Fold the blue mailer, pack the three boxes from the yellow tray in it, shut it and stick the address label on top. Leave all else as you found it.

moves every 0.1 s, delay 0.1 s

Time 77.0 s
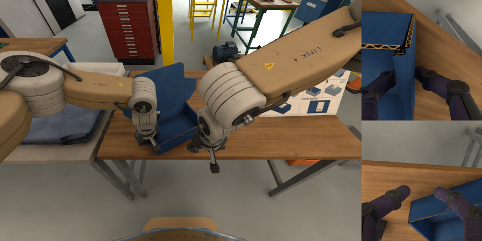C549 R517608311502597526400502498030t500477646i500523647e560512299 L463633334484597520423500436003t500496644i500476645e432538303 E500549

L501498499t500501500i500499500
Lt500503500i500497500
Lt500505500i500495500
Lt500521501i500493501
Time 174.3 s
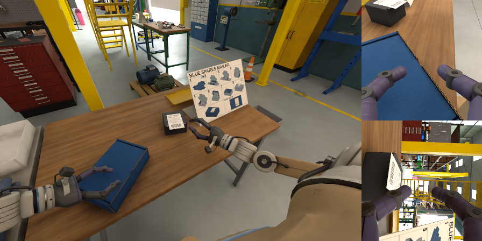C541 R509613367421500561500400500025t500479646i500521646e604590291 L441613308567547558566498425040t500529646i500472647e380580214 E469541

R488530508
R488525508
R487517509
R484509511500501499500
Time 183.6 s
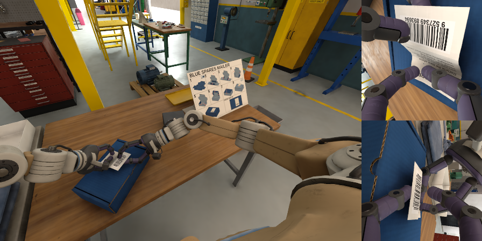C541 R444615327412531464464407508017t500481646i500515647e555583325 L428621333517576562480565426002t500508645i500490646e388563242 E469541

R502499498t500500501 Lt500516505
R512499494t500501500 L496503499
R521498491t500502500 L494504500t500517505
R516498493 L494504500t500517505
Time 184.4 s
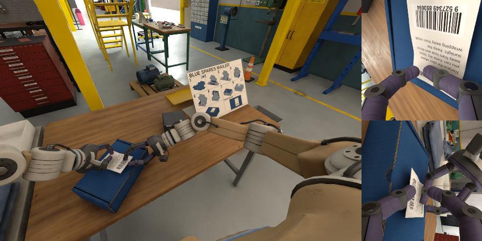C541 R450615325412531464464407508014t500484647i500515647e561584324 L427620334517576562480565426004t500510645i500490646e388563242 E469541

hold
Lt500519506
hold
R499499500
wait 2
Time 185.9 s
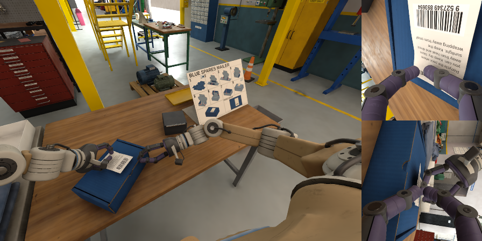C541 R462620328408518466483402495000t500492646i500508646e571587320 L427620334517576563480565427004t500510645i500490646e387563242 E469541

R494530501i500496500 L507506494
R491520502t500509496i500487494 L518506490
R494509501t500513493i500480490 L527506486
Rt500507497i500490496 L530506486
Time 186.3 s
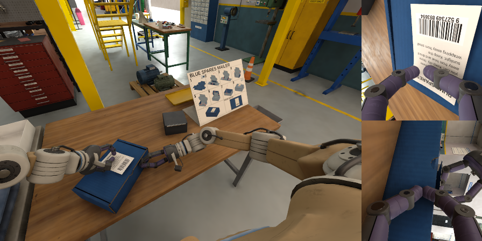C541 R460630329408517466484401494000t500495646i500506646e565589319 L433620331516576563480565427004t500510645i500490646e389564243 E469541

Rt500502499i500496499 L531506486
L529506488e510504507
Ri500496498 L527505494
Ri500497498 L522505500
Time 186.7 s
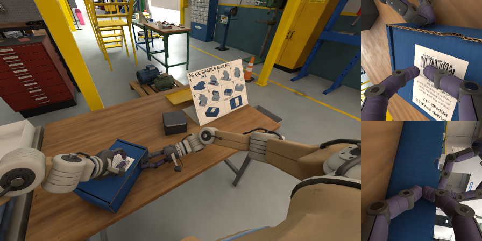C541 R460630329408517466484402494000t500493646i500506646e564589320 L445621328516576563480565426004t500510645i500490646e393565246 E469541

Rt500503498 L514505508
L505504515
L491504516
Rt500502499 L479504513
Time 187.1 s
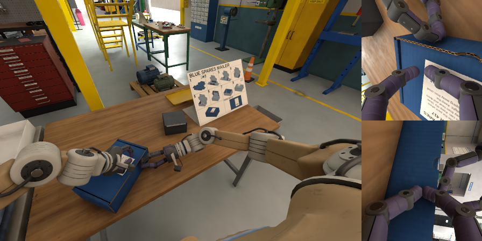C541 R460630330407517466484402494000t500494645i500507646e564589320 L447621333517577562480564426005t500511645i500490646e397565249 E469541

L472504511t500515505
L469504509
L469504508
L469504508t500515505
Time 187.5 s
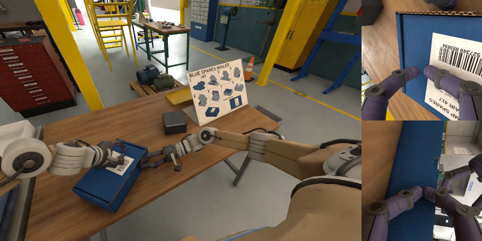C541 R460630329407517466484402494000t500493645i500507646e564589320 L436620338517576562480565426005t500511645i500490646e394563248 E469541

L470504505
L473504500t500515505
L478504489t500515505
Ri500497499 L481504479e482501483
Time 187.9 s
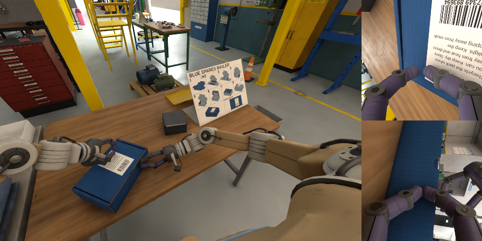C541 R460630329407517466484402494000t500493645i500507646e564589319 L426620338517576562480565426004t500510645i500490646e390562245 E469541

L487505473e481501481
L492504472
L502505475
L512505479
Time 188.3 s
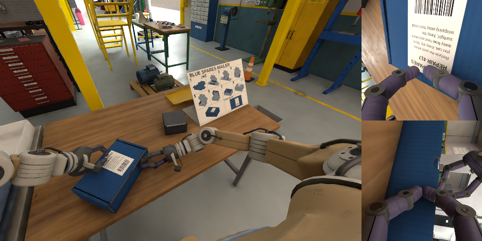C541 R460630329407517466484402494000t500493645i500507646e564589319 L423620330516576563480565427004t500510645i500490646e385562239 E469541

L521505483
L526505485
L529505487
L529505487
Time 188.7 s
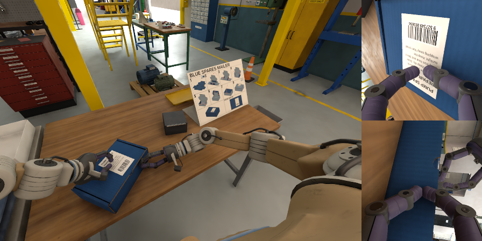C541 R460630329407517466484402494000t500493645i500507646e565589319 L432620324516576563480565427004t500510645i500490646e384564237 E469541

L528505488
R501498498t500501499 L527503488
R510495497t500493501i500506501 L520495490
R519491499t500478502i500521502 L513486492t500521503i500494500
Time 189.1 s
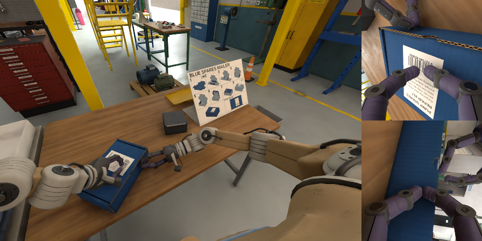C541 R461629329408517466484402494000t500493645i500507646e565589319 L443620320516576563480565426005t500511646i500490646e388566240 E469541

R522486507t500469501i500531501 L505477491t500532499i500482500
R521481516t500474500i500528500 L498471485t500538494i500473500e494480502
R520479522i500517499 L492473473t500514497e486480494
R519478525t500495499i500507499 L490476462t500497499e481477488
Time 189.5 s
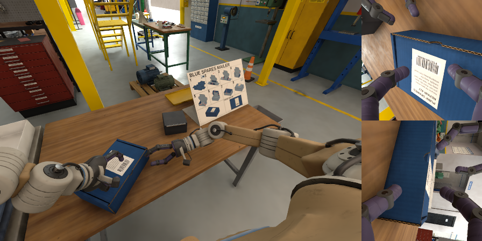C541 R471622335407518466483402494059t500461647i500537647e574584321 L443609313516576562480564426067t500551645i500468647e386559241 E469541

R519478525 L489478457t500488501e478466485
R518478524 L489479457e480463484
R511486514t500501500 L493488471e488478489
Ri500499500
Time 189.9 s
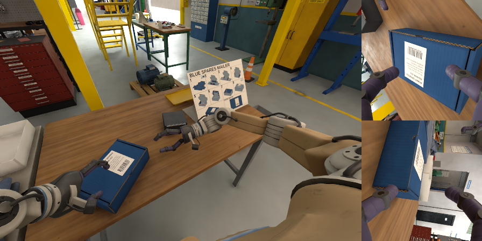C541 R478615345407518466483402494062t500460646i500539647e576577325 L439602298516576563480565427061t500540646i500462646e378547236 E469541

Lt500499500
hold
hold
L500498498
hold
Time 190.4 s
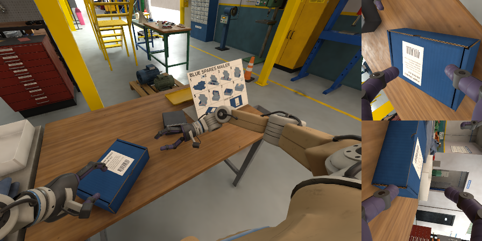C541 R478614345407517466484402494060t500461646i500538647e576577325 L439602297517577562480564426060t500539646i500462646e378546235 E469541

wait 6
R501498498
hold
R500499498
hold
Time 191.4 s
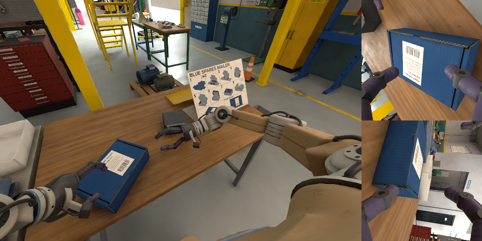C541 R478614345407517466484402494060t500461646i500538647e576577325 L439602297517577562480564426060t500539646i500462646e378546235 E469541

hold
hold
hold
hold
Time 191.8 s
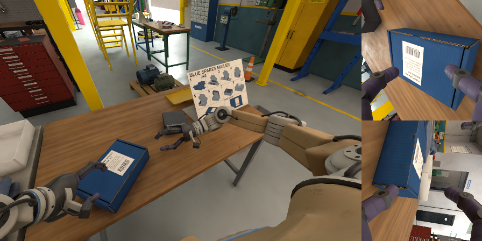C541 R478614345407517466484402494060t500461646i500538647e576577325 L439602297517577562480564426060t500539646i500462646e378546235 E469541

hold
hold
hold
hold
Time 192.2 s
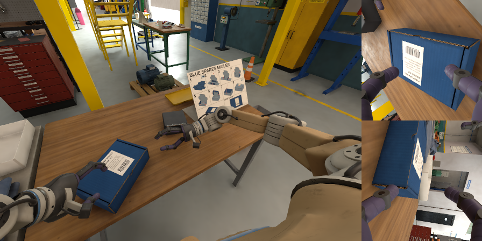C541 R478614345407517466484402494060t500461646i500538647e576577325 L439602297517577562480564426060t500539646i500462646e378546235 E469541

done
